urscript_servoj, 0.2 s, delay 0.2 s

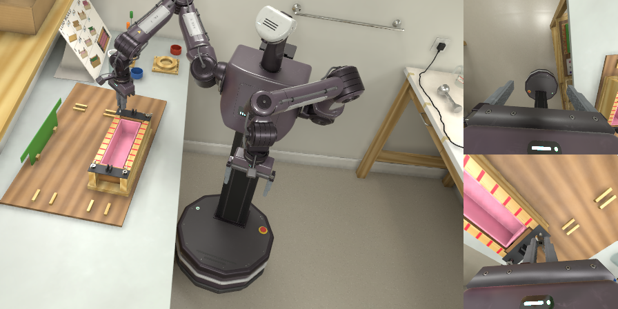R joints 52 147 -71 129 -66 21 -68, 135 -529 145, 0 0 -100, -49 -87 0, 14. L joints 143 6 -127 79 -74 57 153, 509 53 328, 0 0 -100, 0 -100 0, 110. Torso joints 730. Base. Camera 1394 86 1280, -72 -8 -69, -27 95 17
servoj([0.9021, 2.5592, -1.2374, 2.2511, -1.1532, 0.3720, -1.1945]) # right
rq_move(222) # right
servoj([2.4990, 0.0965, -2.2237, 1.3814, -1.2954, 0.9963, 2.6777]) # left
rq_move(0) # left
set_torso([0.730])
set_base([0.000, 0.000, 0.0000])

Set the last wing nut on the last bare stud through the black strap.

servoj([0.8988, 2.5398, -1.2510, 2.2425, -1.1416, 0.3564, -1.1884]) # right
rq_move(254) # right
set_base([0.000, 0.000, -0.0002])
